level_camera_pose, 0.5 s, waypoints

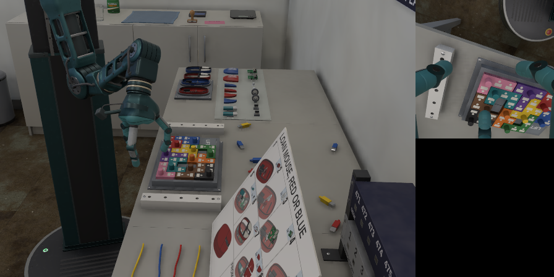R -162 571 1003, 3 100 3, 23 -4 97, 88, tips 0 -53 152, 45 26 153, -45 26 153. Base. Camera 687, 0 47 88, 100 0 0
R459643501503600503523496597088t500500500i500500500m500500500 B500500500

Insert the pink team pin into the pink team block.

R441631492502600500497500600097t500496500i505503500m495503500
